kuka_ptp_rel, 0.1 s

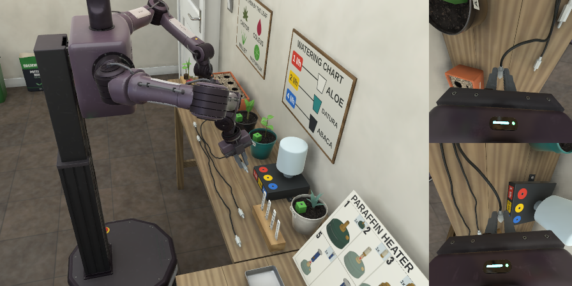R joints 99 43 -123 110 -57 -24 -124, 498 -205 113, 35 -8 -93, 93 13 34, 13. L joints 92 50 -116 104 -61 -21 -126, 502 254 100, 27 11 -96, -96 -1 -27, 13. Torso joints 794. Base. Camera 81 -1251 1000, 23 78 -58, 97 -26 3

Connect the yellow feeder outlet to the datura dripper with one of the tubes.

R: PTP_REL {A1 -0.38, A2 2.09, A3 0.43, A4 0.91, A5 2.02, A6 -0.97, A7 1.47}
R: GRIP(0.0)
L: PTP_REL {A1 -0.54, A2 0.68, A3 1.16, A4 1.27, A5 1.37, A6 -0.07, A7 2.78}
L: GRIP(0.0)
